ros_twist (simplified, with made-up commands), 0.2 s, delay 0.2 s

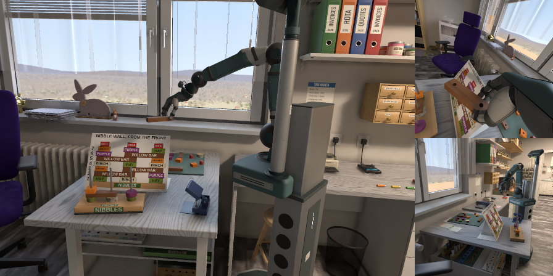R 509 224 1140, 4 40 -92, 100 -9 1, 26, tips 15 23 124, 24 66 125, 6 62 125. Base. Camera -477 1043 1341, 64 -73 -23, -74 -67 4

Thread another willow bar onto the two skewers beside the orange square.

twist: {linear: {x: -0.152, y: 0.181, z: -0.003}, angular: {x: -0.02, y: -0.04, z: 0.48}}
gripper: {position: 0.011}
thumb: {thumb_x: 0.000, thumb_y: 0.000, thumb_z: 0.000}
index: {index_x: 0.000, index_y: 0.000, index_z: 0.000}
middle: {middle_x: 0.000, middle_y: 0.000, middle_z: 0.000}
cmd_vel: {linear: {x: 0.000, y: 0.000}, angular: {z: 0.00}}
